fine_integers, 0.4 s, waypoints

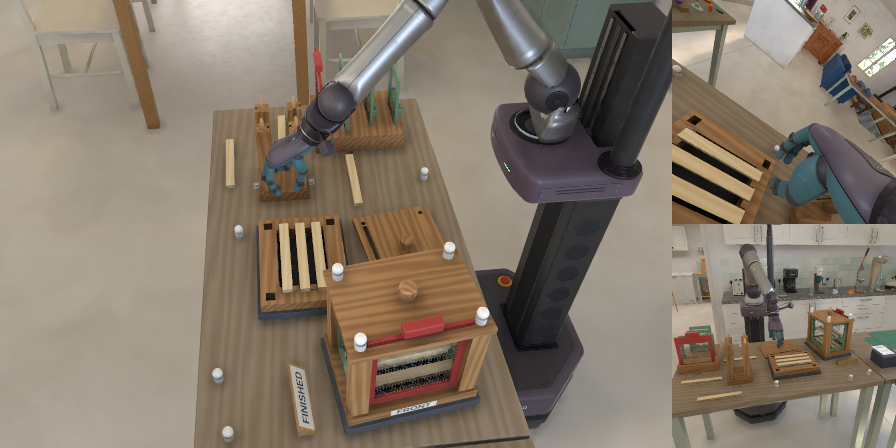R 650 77 1006, 0 2 -100, 100 -2 0, 26, tips 15 26 124, 24 67 126, 7 67 125, -10 41 64, -21 39 59. Base. Camera 643 1077 1915, -7 -69 -72, -99 10 0
64953,7727,100576,-22329,-21893,-161,2594,1521,2606,12431,2353,6681,12576,676,6719,12538,-1000,4115,6416,-2117,3890,5868,0,0,0

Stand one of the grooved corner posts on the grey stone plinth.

62157,-7020,109702,-22227,-22119,-7,2566,1510,2628,12431,2351,6696,12578,603,6662,12502,-1000,4006,6583,-2105,3899,5942,-3,-3,0
